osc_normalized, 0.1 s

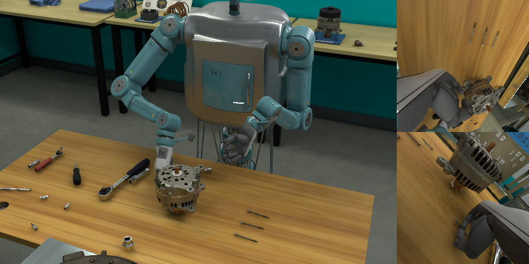R 459 -116 -5, 0 0 -100, 99 12 0, 0, tips 19 35 105, 19 54 106, 7 45 63. L 450 89 165, 78 -62 0, 0 0 100, 5, tips 18 -32 107, 18 -62 108, 6 -44 74. Base. Camera 1671 512 958, -81 -33 -48, -38 93 -1

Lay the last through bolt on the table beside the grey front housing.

[0.000, 0.000, 0.000, 0.000, 0.000, 0.000, 0.82, -0.002, -0.016, 0.001, -0.004, 0.026, 0.001, 0.000, -0.003, 0.019, 0.000, 0.000, 0.000, 0.000, 0.000, 0.000, 0.90, 0.000, 0.000, 0.000, 0.000, 0.000, 0.000, 0.000, 0.000, 0.000, 0.000, 0.000, 0.000]
